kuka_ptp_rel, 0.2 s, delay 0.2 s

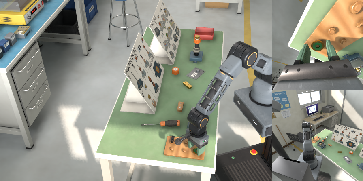R joints -22 44 92 0 45 2, 525 190 864, -1 0 -100, 35 -94 0, 48. Torso joints 500. Base. Camera 1055 1266 2142, -19 -77 -61, -96 28 -5

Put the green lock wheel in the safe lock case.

PTP_REL {A1 -0.01, A2 0.32, A3 -0.14, A4 0.00, A5 -0.18, A6 0.01}
